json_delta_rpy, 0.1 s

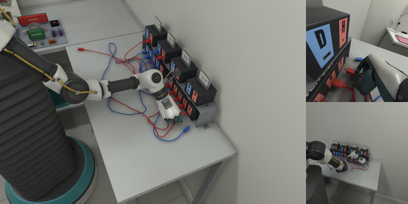R 480 -579 12, 36 -16 -92, -39 -92 1, 0, tips 17 35 107, 19 50 108, 6 44 64, -10 43 57, -21 41 52. Base. Camera -85 -905 825, 51 43 -75, 69 -72 6

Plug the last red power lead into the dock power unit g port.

{"arm": {"thumb": {"thumb_x": 0.0, "thumb_y": -2.9, "thumb_z": 1.0}, "index": {"index_x": 0.1, "index_y": 2.0, "index_z": 0.9}}}
